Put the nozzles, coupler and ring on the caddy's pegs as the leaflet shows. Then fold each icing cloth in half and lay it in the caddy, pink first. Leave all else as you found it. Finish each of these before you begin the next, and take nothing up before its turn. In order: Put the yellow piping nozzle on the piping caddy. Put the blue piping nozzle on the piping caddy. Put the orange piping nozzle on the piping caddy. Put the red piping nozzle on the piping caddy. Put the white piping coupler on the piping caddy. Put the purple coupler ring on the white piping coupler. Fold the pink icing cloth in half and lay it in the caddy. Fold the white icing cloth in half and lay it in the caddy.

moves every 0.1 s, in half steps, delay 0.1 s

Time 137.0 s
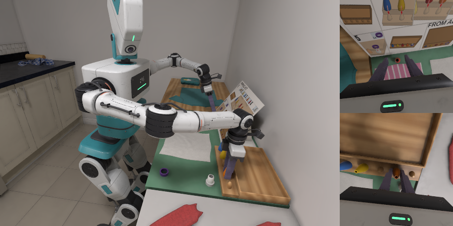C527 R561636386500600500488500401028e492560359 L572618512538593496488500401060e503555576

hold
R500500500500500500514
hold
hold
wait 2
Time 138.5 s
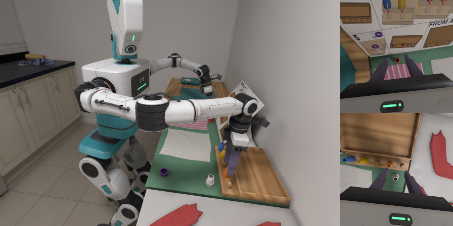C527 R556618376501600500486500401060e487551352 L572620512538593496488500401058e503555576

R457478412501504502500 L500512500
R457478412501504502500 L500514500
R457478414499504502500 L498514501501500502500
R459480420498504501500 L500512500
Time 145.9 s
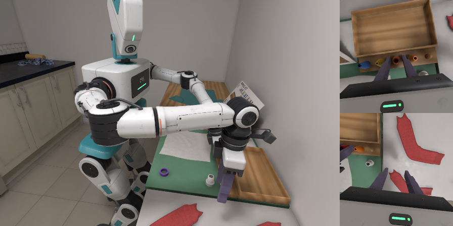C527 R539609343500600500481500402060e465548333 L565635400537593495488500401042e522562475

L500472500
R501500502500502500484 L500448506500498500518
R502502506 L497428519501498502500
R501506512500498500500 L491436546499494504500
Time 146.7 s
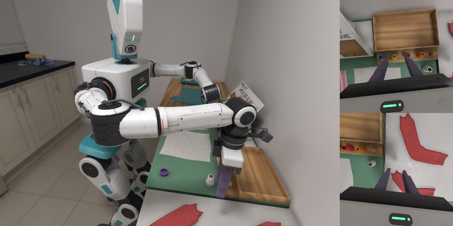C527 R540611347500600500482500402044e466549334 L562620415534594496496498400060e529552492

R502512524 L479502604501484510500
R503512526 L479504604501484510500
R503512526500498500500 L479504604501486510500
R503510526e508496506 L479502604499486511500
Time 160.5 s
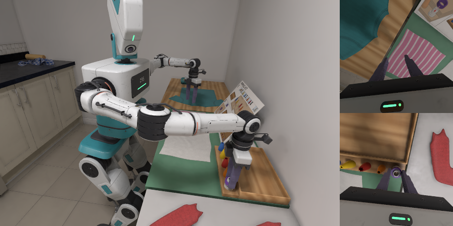C527 R560632372500600500488500401038e487558352 L537620544500600500555500416060e478560589

hold
hold
R500500500500500500513
hold
hold
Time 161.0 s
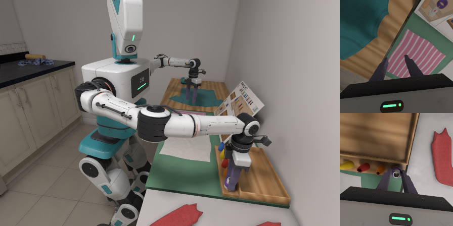C527 R560634372500600500488500401040e487558352 L537620544500600500555500416060e478560589

hold
R500490500
R500472500
R498448507500504500486 L500500500500498500476
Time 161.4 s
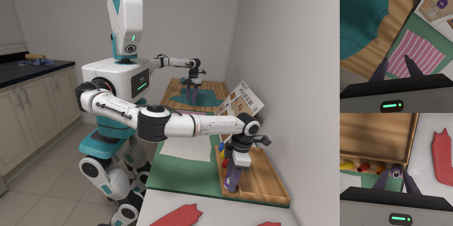C527 R560632372500600500488500401051e487557352 L537620544500600500555500416060e478560589

R494428518501508502500 L500502500500496500500
R490438540503516503500 L500504500498490501500
R483472570505526505500e508480514 L500506500497484503500
R477498588505532505500e510490516 L500506500497482503500
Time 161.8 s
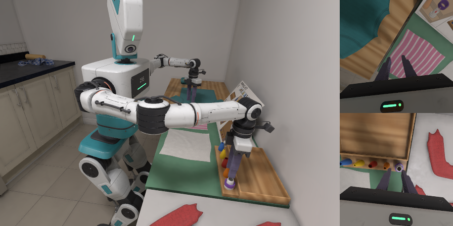C527 R558620376499600501481501402037e487552353 L537620544500600499558500419036e478560589

R474506591505534505500e510494516 L498506501497482503500
R475508593507534504500 L498506501494480502500
R476508593508534506500 L500508500494480502500
R476508591508534506500 L500508500497482503500
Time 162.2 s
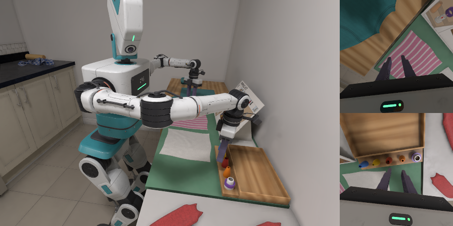C527 R553620396497600506457504410037e489550356 L537621544498600496569498428036e477561590

R476508591507534504500 L500506500497482503500
R476508593507534504500 L500506500497480503500
R476508593508534506500 L498506501496480501500
R476508593508534506500 L500506500496480501500
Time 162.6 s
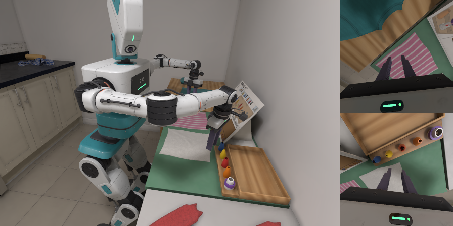C527 R548622417495599512434506425037e493551362 L537623544497600493579498439036e476561590

R476508593505536505500 L500506500495482503500
R478508590505536505500 L500508500495482503500
R478508590507534504500 L500508500496480501500
R478508592507534504500 L500506500496480501500
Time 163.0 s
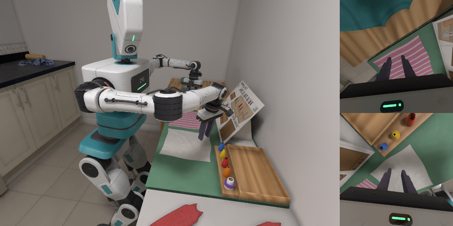C527 R543624438495598517416505445037e497552370 L537625544496599488588498452036e475561590

R478508592507534504500e513496542 L500504500497482503500
R478508590507534504500 L500506500497482503500
R478506590507534504500 L502508499496480501500
R478506590507534504500 L500508500496480501500e492508502
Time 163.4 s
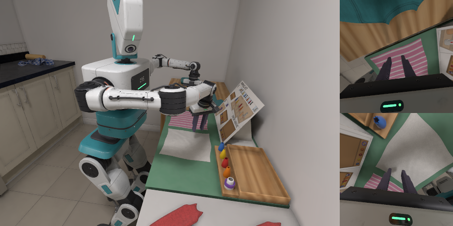C527 R537626461497597524404504473037e501552382 L537626544497599485595498467036e473561591

R478506592507534504500 L500506500495482503500e494508502
R480506590507534504500 L502504499495482503500
R480508584507532504500 L502504499496482501500
R485506568505526503500 L500506500498486501500
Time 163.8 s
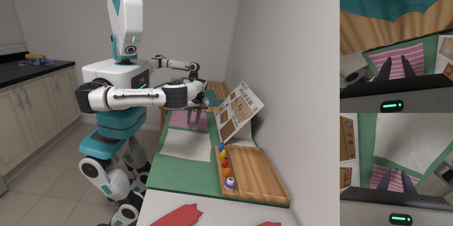C527 R532627481501596529400501499037e502553395 L537627544497598481598499482036e472562591

R488504549504520501500 L498504501499490502500
R493502529504512501500 L500502500498494501500
hold
R501500502
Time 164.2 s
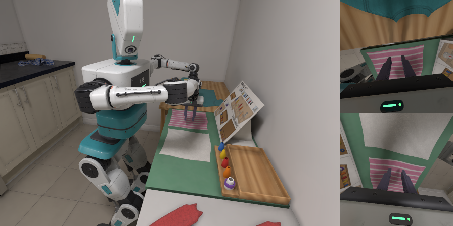C527 R530628491503595531401500512037e502553400 L537628544498598479599500488036e471562591

hold
hold
R500514500 L500516500
R498530501 L498532499
R498540501 L498540499501500502500
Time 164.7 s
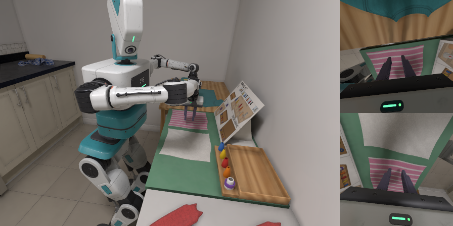C527 R530631491503595531401499512037e502555400 L537631544498598479599500488036e471562591

R498540499498502499500 L499540498
R499532498 L499532498
R500522500 L500524500
R500518500 L500520500
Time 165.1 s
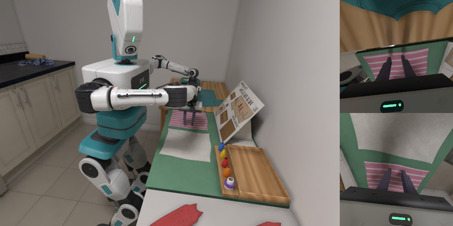C527 R530638491504595530401500512037e502557401 L537638543497598480599501488036e472562591

R500516500 L500518500
R500510500 L500510500
hold
R500502500500500500490 L500502500500500500490
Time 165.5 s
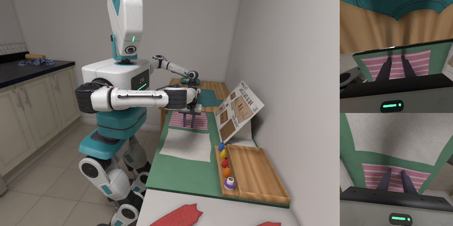C527 R530641491504595530401500512037e503559401 L537641543497598480599500488036e473562591

R500502500500500500490 L500502500500500500490
R500502500500500500490 L500502500500500500490
L500502500500500500490
R500502500500500500490 L498500501500500500490
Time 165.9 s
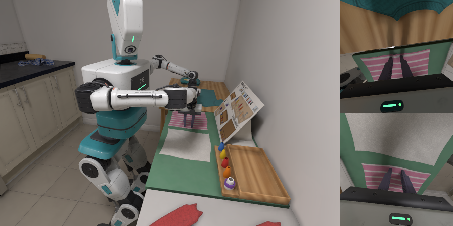C527 R530641491504595530401500512027e503559401 L537641543498598480599500488023e472562591

R502502499500500500490 L498500501500500500490
R502502499500500500490 L500502500500500500492
R502502499500500500491 L500502500500500500494
R500502500500500500493
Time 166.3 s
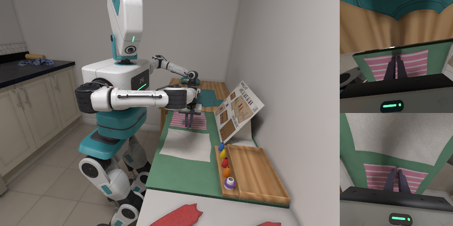C527 R530641491504595531401500512007e503559401 L536641543498598480599500488004e472562591

L500502500500500500495
R502502499500500500495
hold
hold
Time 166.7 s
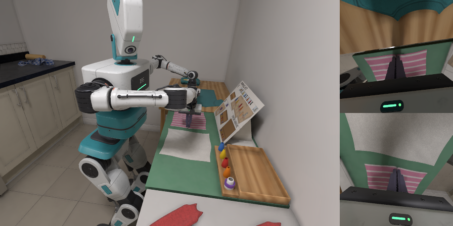C527 R530641491504595531401500512002e503559401 L536641543498598480599500488002e472562591

hold
R502482499499500498500 L500480500
R501458498499500496500 L500456500499500498500
R499432498498500494500 L500432500498500494500
R498414501498500494500 L502414499498502494500
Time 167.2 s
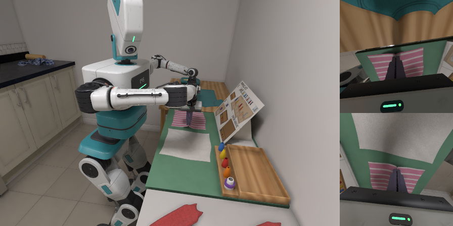C527 R530635491506595530401502512002e502556401 L536635543499598479599498488002e471562591

R500406500498500494500 L500406500498502494500
R502406499498500494500 L500406500498500494500
R501406498498500492500 L501406498498500494500
R500406492498500492500 L502406491498500492500
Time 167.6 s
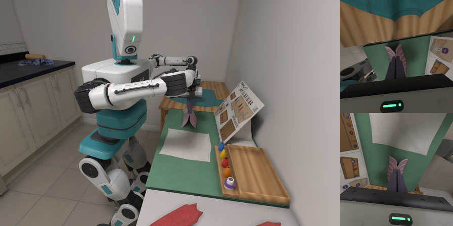C527 R530614491511595529401508512002e501544399 L536614543505597478599493488002e467561592

R502412477500498492500 L504410476500500492500
R505420457500500492500 L507420457500500492500
R512438433497500490500 L512440433500500492500
R513460416496500491500 L513460416499500490500
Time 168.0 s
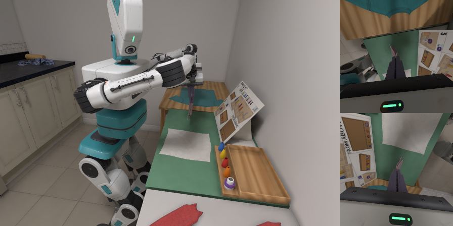C527 R531594483518594529402515512002e497534393 L538595536511597478598486488002e472560591

R515480405498500492500 L515478405499500490500
R516494401498500494500e476494415 L516492401500500492500e566484475
R515500399497500495500 L516500401500500494500e570480467
R516500401497500495500 L516500401498500492500e569478462
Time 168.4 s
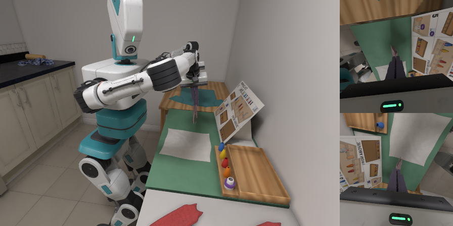C527 R534591462524593528403521512002e492531375 L541590515517596479597480488002e487557586

R516502401496500493500 L516502401498500492500
R516502401496502493500 L516500401500500492500
R516500401497502495500 L516500401500500492500
R514500401497500495500 L516500401500500492500
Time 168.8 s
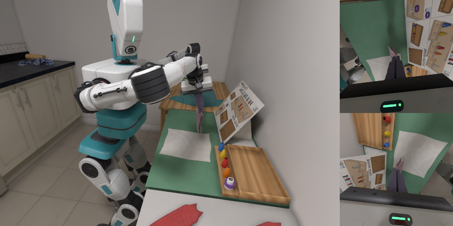C527 R538591440529592526404527512002e485533358 L544590493523595479596474488002e504553575

R513502399496500493500 L516502401498500492500
R515502399496500493500 L516502401498500492500
R516500401497500495500 L516500401500500492500e551476419
R516500401496502493500e446516450 L516500401499500490500
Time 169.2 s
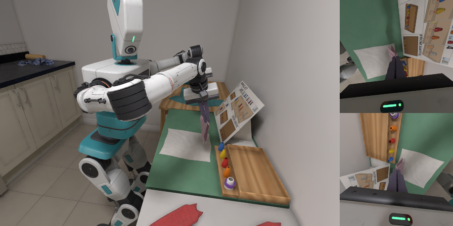C527 R541591417534591524406532511002e474538343 L547591470528594479595469488002e519549559

R516500401496502493500e445514454 L516498401499500490500
R518498402498500492500e449516462 L518498402500500492500
R527500404497500490500 L529500406499498490500
R539500409495502489500 L540500409499498488500
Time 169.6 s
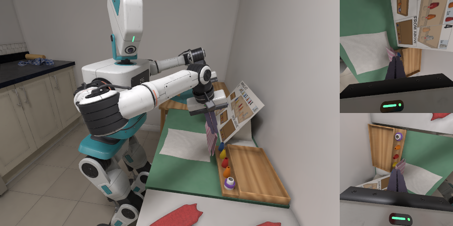C527 R545591395539589523408538511002e462542333 L551591448534592480592464488002e528544538

R556500421495502487500 L558500421498500484500
R572500436495502483500 L575502437499500482500
R587500453495502481500 L589502454499500480500
R595500467494502479500 L597500469498498478500
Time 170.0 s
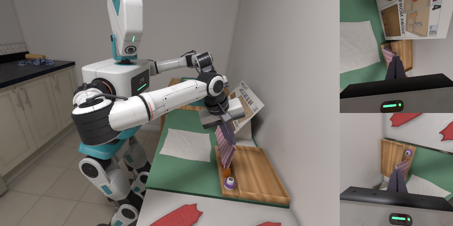C527 R558591379549585520413548510002e459546330 L564591431544588480588453489002e531543520

R599498474494502479500 L602500478498498478500
R600498478494502479500e537504523 L602500480500498477500
R598500479494502479500 L602500480500498477500
R598500479496502476500 L601502482498500478500
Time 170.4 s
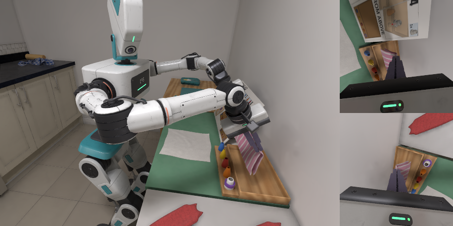C527 R580591373561578516421560509002e468548335 L586591425558580481580440490002e531545512

R587510484497502480500 L592510487499500480500
R576518489497502482500 L578520490500498484500
R564528492498502486500 L566530493500500485500
R554536494497502488500 L557536498499500488500
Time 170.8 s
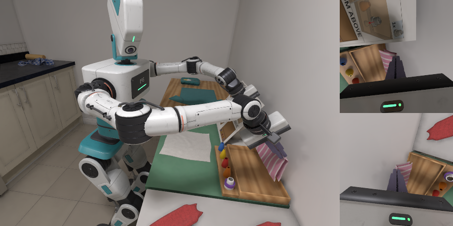C527 R598594369571569514429570508002e477552341 L604594421567571481571431491002e532549505

R543534497497500490500 L546536501497500490500
R531528500500500492500 L533530502500500494500
R516514500 L519516503501500496500
R506504500
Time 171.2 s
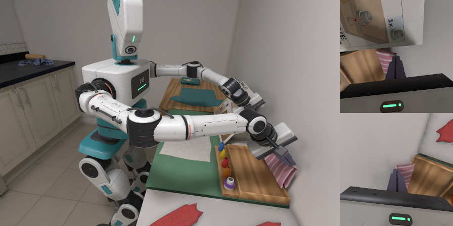C527 R607601368575565513434574508002e482558346 L613601420571567480567426491002e532554501

hold
hold
hold
hold
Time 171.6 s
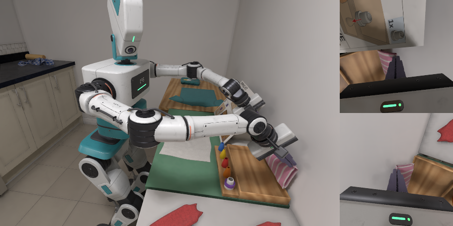C527 R607601368575565513434575508002e482558346 L613601421572567480567426491002e532555502

hold
R499502498 L502504501
R499520498501500502500 L502520499
R498540501 L500540500501498502500
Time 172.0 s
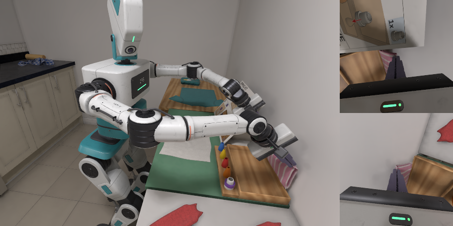C527 R607602368575565513434574508002e482558346 L613602421572567480567426492002e532555502

R492554500501500504500 L494554502501498504500
R482560501502500506500 L482562503502500506500
R466560505502500508500 L468560504500500508500
R454558506501500512500 L456558507501500510500
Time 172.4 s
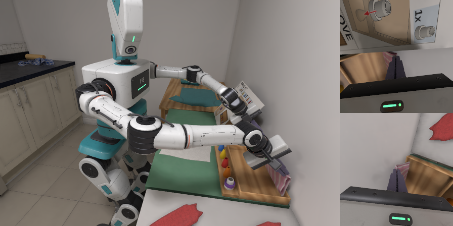C527 R604614368572568514431572509002e482563346 L610614421569570481570429491002e532560501

R450558505501500512500 L448558507503500512500
R448558505501500512500 L448558507503500512500
R448552505501500512500e479502481 L450552507501498512500
R448546505501500512500e483500484 L448548507501498512500
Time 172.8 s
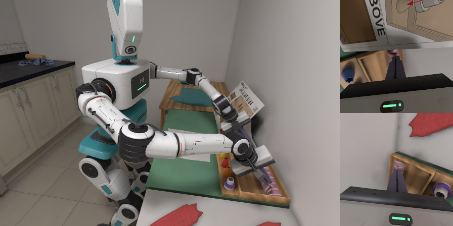C527 R593627370566574515425565509002e477566341 L599627422563575482575435491002e533564505

R448532505501500510500 L448534507503500510500
R448520505500500508500 L450518507502500508500
R454510506502498506500 L454510506502500506500e501492512
R464504505501498504500 L462506506502500506500
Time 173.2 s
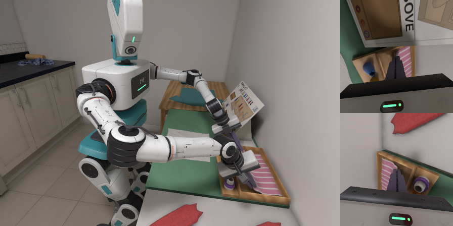C527 R581633371561578515421560510002e472565336 L588633424558579482579440491002e533567508

R480502501 L478502504
R494500500
R500500500501500502500
R500500500
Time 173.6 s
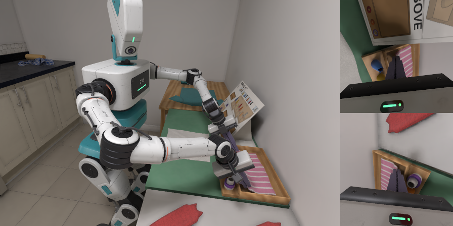C527 R577634371559579516420559510002e468565334 L584634424557581483580441490002e533566509

hold
R500500500500500500513 L500500500500500500513
hold
hold
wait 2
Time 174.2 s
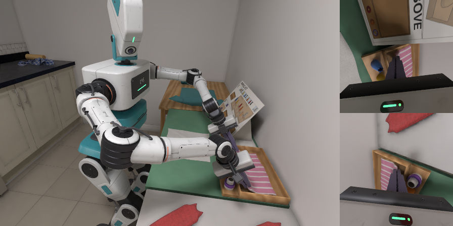C527 R577634371559579516420559510011e468565334 L584634424557581483580441490002e533566509

hold
R498496501 L498496501
R490484503501502502500 L490484501501500502500
R478468504500502506500 L478468502500500506500
